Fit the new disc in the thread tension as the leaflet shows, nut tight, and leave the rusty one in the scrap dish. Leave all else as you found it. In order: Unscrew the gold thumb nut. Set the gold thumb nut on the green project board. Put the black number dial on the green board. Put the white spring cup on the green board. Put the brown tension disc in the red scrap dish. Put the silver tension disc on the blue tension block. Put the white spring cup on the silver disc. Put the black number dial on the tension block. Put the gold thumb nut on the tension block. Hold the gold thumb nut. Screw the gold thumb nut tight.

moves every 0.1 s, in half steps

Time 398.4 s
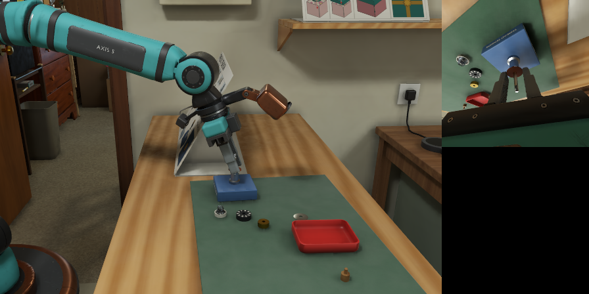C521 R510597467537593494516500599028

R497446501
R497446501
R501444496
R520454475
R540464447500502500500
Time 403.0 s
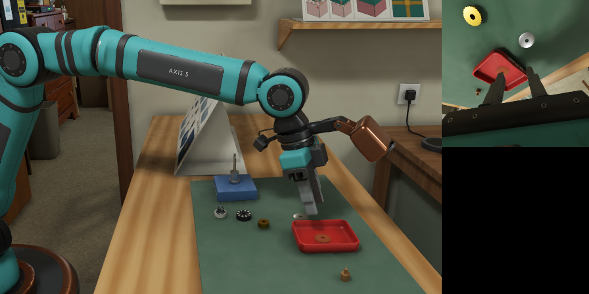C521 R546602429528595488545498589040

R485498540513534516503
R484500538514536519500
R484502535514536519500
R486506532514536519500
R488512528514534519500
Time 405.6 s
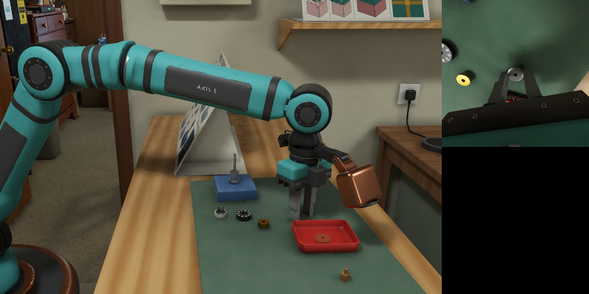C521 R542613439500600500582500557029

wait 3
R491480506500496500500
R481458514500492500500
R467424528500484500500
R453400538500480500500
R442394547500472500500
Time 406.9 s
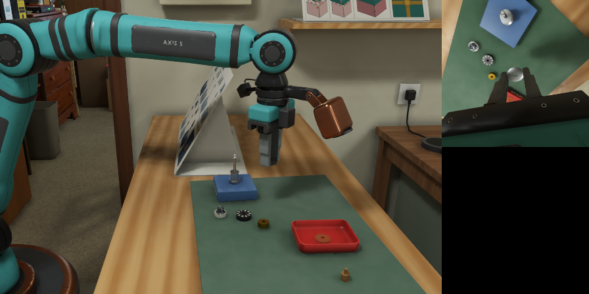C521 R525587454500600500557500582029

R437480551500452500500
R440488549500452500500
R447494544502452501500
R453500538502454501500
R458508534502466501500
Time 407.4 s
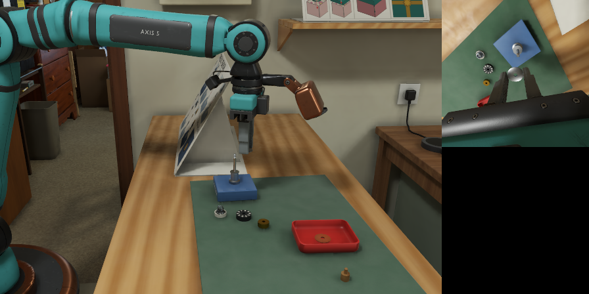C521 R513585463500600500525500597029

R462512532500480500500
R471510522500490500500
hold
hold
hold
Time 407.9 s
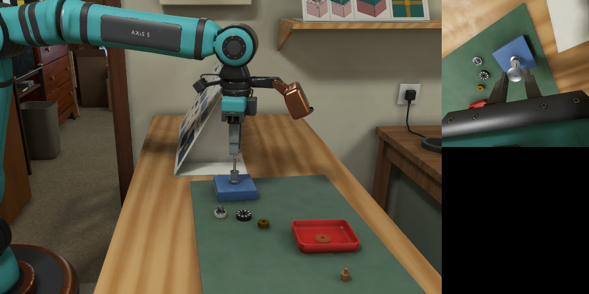C521 R508587467500600500515500599029

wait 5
R497498501
R496500499
R496504499
R497508501
R497510501
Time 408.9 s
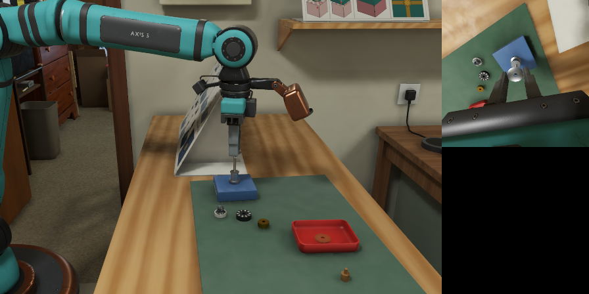C521 R508588467500600500515500599029

R497512501
R498512499
R498512499
R498510499
R497510501
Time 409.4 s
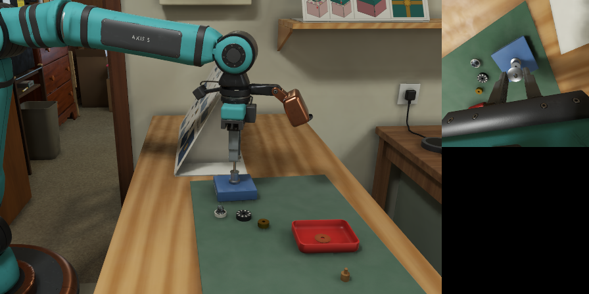C521 R508591467500600500515500599029

R497510501
R499516502
R500518500
R498514499
R497510501
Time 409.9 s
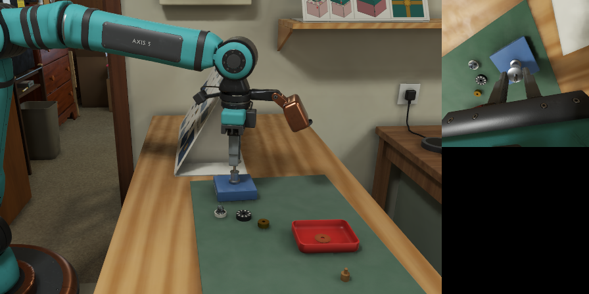C521 R508594467500600500515500599028

R497510501
R497510501
R498510499
R498512499
R498512499
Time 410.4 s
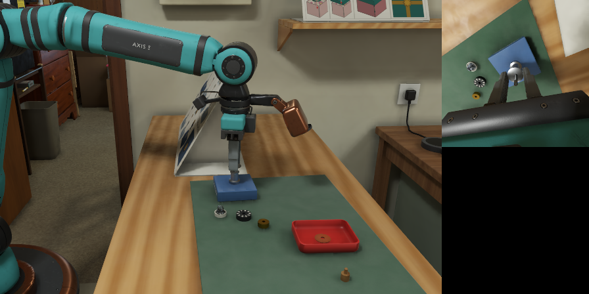C521 R508597467500600500515500599028

R497512501
R497512501
R497510501500500500510
hold
hold
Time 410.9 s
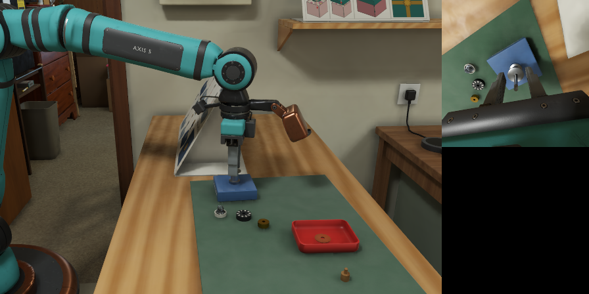C521 R508600467500600500515500599038

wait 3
R500478500
R500460500
R499436502
R495426497499502497500
R489430481498504492500
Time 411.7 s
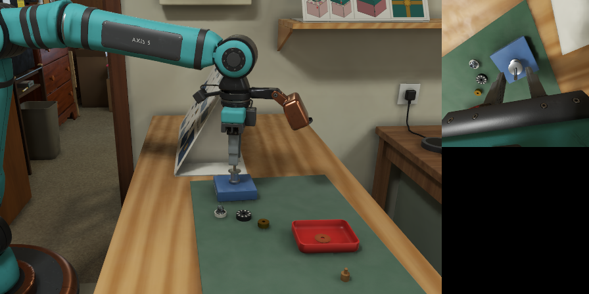C521 R508592467500600500516500599038

R479444457497506486500
R469464428494510477500
R462484409492514468500
R458506402491516463500
R460530406490516462500
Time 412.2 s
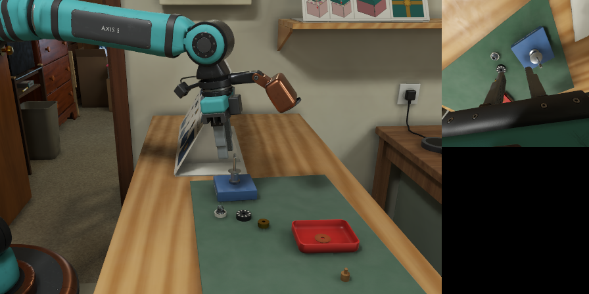C521 R502585453517599496523500597038

R468564423491514467500
R477588444492510476500
R486592467496506485500
R493578486497504491500
R494548494
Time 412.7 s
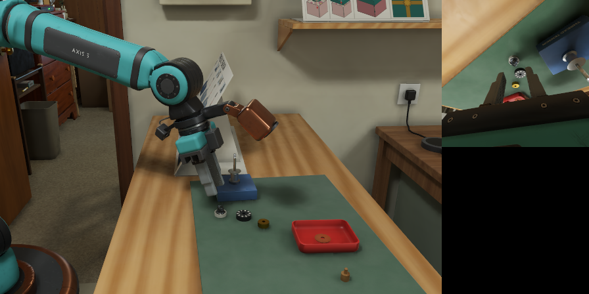C521 R498601442532594490530500595038

hold
R497504501
hold
hold
hold
R506518499500500500497
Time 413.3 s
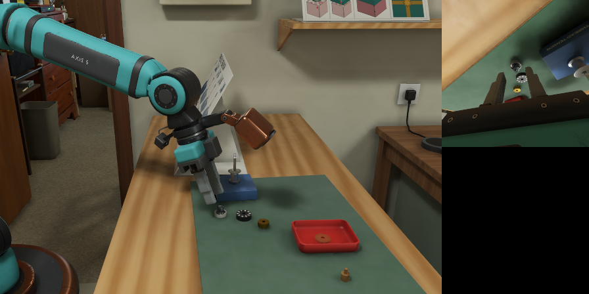C521 R498604441533594489531500595038

R512538496500500500495
R518550495
R515544496
R508526498
R503510499
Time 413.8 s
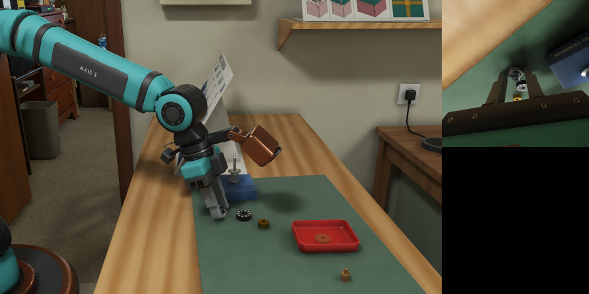C521 R501612440533594489531500595033

hold
R500498500500500500495
hold
R497498501500500500495
hold
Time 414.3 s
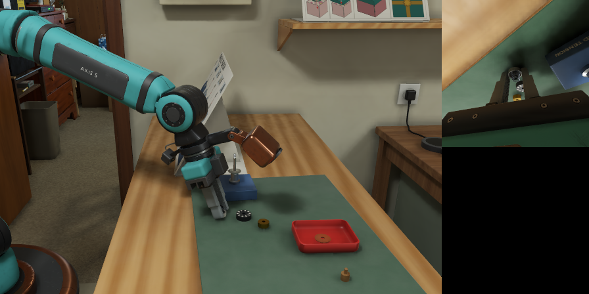C521 R501612440533594489531500595024

R497498501500500500495
hold
R499498502
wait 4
R499500502
hold
hold
R501478503
R499452504501498498500
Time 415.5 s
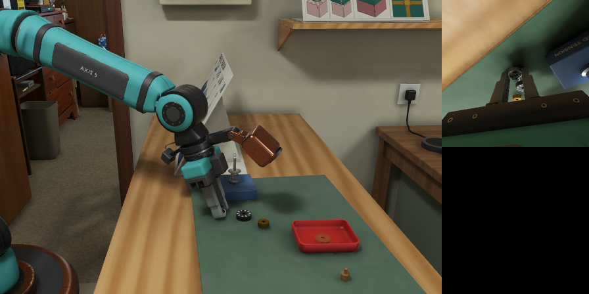C521 R501611441533594489531500595024

R502412511501496498500
R503384521500492500500
R510376543500490500500
R517384567500486500500
R526416597500484500500
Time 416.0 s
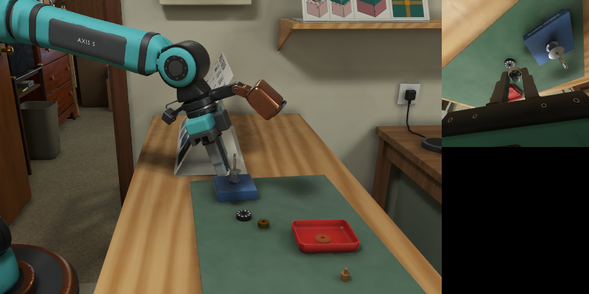C521 R503589448534594492524500597024

R531448615500484500500
R532482611500486500500
R526502590501490498500
R515508556501494498500
hold
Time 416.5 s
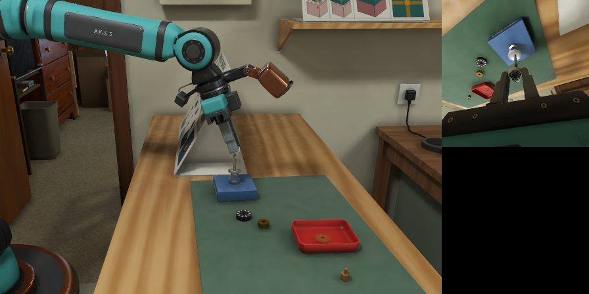C521 R509586467535594494516500599024

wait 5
R498498499
hold
hold
hold
R498500499
R498504499
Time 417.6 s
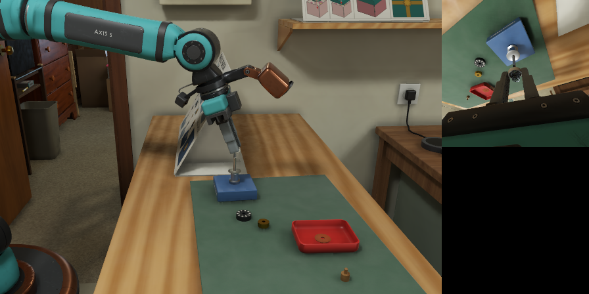C521 R509587467535594494516500599024

R498508499
R500510500
R499512502
R499512502
R497512501
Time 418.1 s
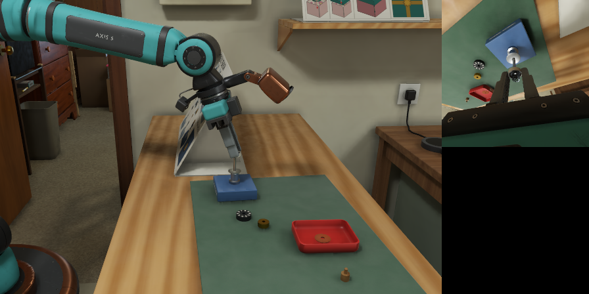C521 R509589467535594494516500599024

R497512501
R498512499
R498512499
R498512499
R497512501
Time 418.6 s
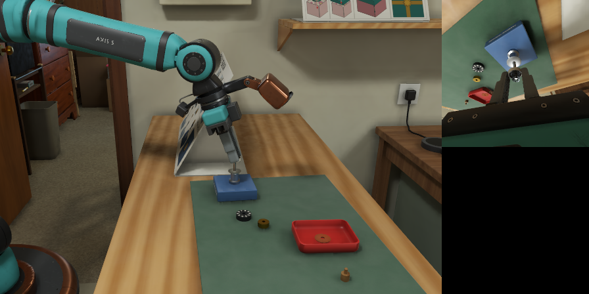C521 R509592467535594494516500599024

R497512501
R497512501
R499512502
R500512500
R500512500
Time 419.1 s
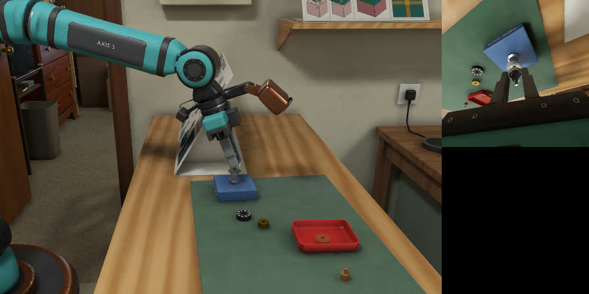C521 R509596467535594494516500599024

R498510499
R497510501
R497508501500500500510
R497506501
hold
